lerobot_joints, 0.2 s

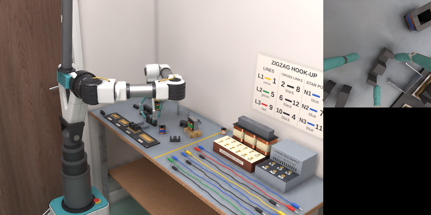R joints 97 35 -94 105 -91 86 65, 481 -56 838, 0 0 -100, -100 -8 0, 81, tips 0 -48 199, 40 23 199, -40 23 199. Torso joints 269. Base. Camera -622 -1761 1837, 51 75 -42, 82 -57 0
{"j1.pos": 96.5, "j2.pos": 35.1, "j3.pos": -94.3, "j4.pos": 104.6, "j5.pos": -91.0, "j6.pos": 86.2, "j7.pos": 64.8, "grip.pos": 46, "thumb_x.pos": 0.0, "thumb_y.pos": -48.1, "thumb_z.pos": 199.0, "index_x.pos": 39.9, "index_y.pos": 22.7, "index_z.pos": 198.8, "middle_x.pos": -40.2, "middle_y.pos": 22.9, "middle_z.pos": 199.2, "t1.pos": 269.1, "forward.pos": 0.0, "left.pos": 0.0, "turn_left.pos": 0.0}

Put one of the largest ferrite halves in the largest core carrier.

{"j1.pos": 96.1, "j2.pos": 35.1, "j3.pos": -94.5, "j4.pos": 104.6, "j5.pos": -91.5, "j6.pos": 85.8, "j7.pos": 64.7, "grip.pos": 46, "thumb_x.pos": 0.0, "thumb_y.pos": -48.1, "thumb_z.pos": 200.0, "index_x.pos": 41.9, "index_y.pos": 23.7, "index_z.pos": 198.8, "middle_x.pos": -42.2, "middle_y.pos": 23.9, "middle_z.pos": 199.2, "t1.pos": 269.1, "forward.pos": 0.0, "left.pos": 0.0, "turn_left.pos": 0.0}
